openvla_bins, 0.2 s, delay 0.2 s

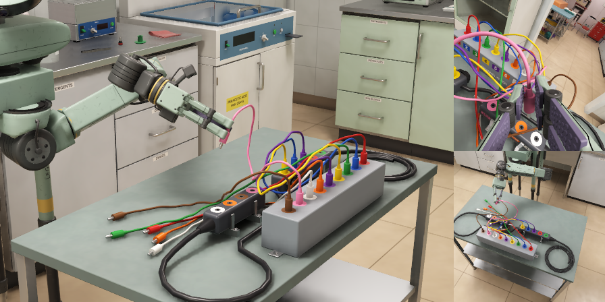R -9 -52 1649, 86 50 -12, -11 -4 -99, 14. Base. Camera 1576, 1 -94 -33

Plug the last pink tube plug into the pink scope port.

141 135 139 138 152 114 1 128 128 128
